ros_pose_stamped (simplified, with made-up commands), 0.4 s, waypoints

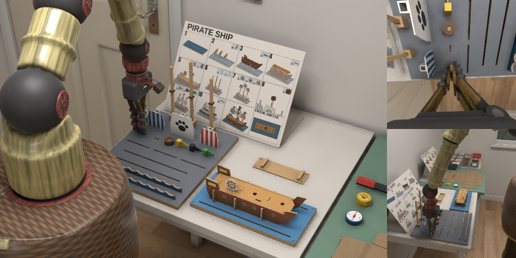R 567 306 31, 0 0 -100, -98 -20 0, 4. Base. Camera -508 -922 1207, 59 55 -59, 67 -74 -2
pose: {position: {x: 0.5670, y: 0.3057, z: 0.0309}, orientation: {x: 0.775, y: -0.631, z: 0.000, w: 0.002}}
gripper: {position: 0.0036}
base: {forward: 0.0000, left: 0.0000, turn_left: 0.000}

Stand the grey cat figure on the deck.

pose: {position: {x: 0.5633, y: 0.2736, z: 0.0700}, orientation: {x: 0.776, y: -0.631, z: 0.005, w: 0.002}}
gripper: {position: 0.0000}
